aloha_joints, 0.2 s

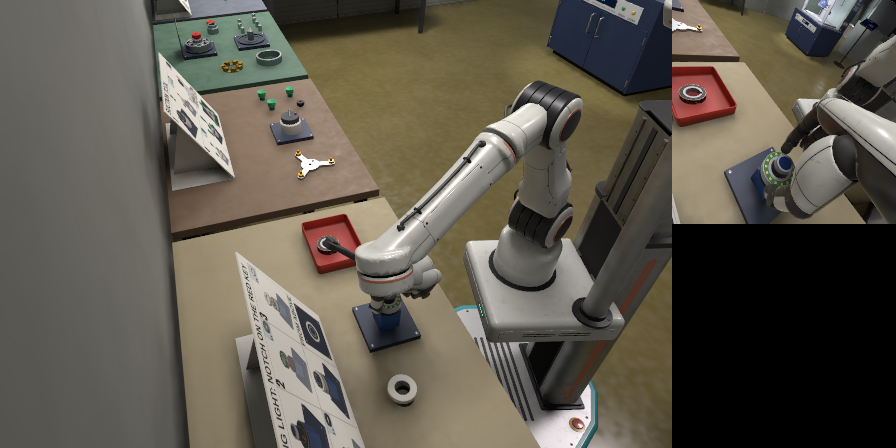R joints -40 17 94 -62 131 126, 442 201 104, 13 -11 -99, -63 -78 0, 35, tips 21 28 177, 21 105 178, 9 64 89, -14 61 79, -31 59 72. Torso joints 405. Base. Camera 553 853 904, 0 -74 -67, -100 2 -2
[-0.693, 0.304, 1.640, -1.090, 2.282, 2.193, 0.26, 0.021, 0.028, 0.177, 0.021, 0.105, 0.178, 0.009, 0.064, 0.089, -0.014, 0.061, 0.079, -0.031, 0.059, 0.072, 0.405, 0.000, 0.000, 0.000]

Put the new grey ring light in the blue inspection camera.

[-0.745, 0.259, 1.633, -1.188, 2.326, 2.074, 0.31, 0.021, 0.020, 0.177, 0.021, 0.112, 0.178, 0.009, 0.062, 0.095, -0.014, 0.058, 0.083, -0.030, 0.057, 0.076, 0.405, 0.000, 0.000, 0.000]
